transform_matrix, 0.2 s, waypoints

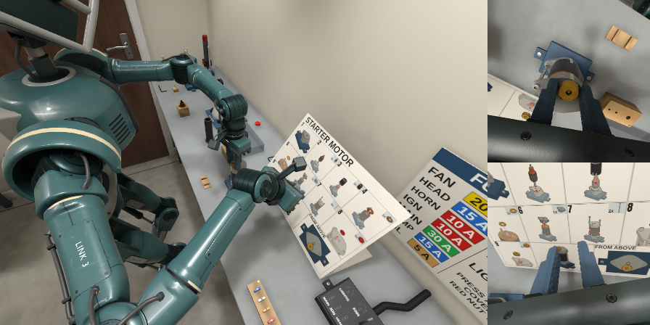R 533 -331 198, 75 19 -64, 24 -97 -1, 24. L 425 -132 150, 0 0 -100, -29 96 0, 28. Base. Camera 252 -613 673, 28 64 -71, 93 -37 3
right matrix: 0.621 0.238 0.747 0.533 0.148 -0.971 0.187 -0.331 0.770 -0.006 -0.638 0.198; gripper: 0.024
left matrix: -0.957 -0.292 0.002 0.425 -0.292 0.957 -0.004 -0.132 -0.001 -0.005 -1.000 0.150; gripper: 0.028
base: 0.000 0.000 0.000

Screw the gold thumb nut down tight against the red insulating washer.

left matrix: -0.955 -0.297 0.002 0.425 -0.297 0.955 -0.005 -0.132 -0.001 -0.005 -1.000 0.150; gripper: 0.031
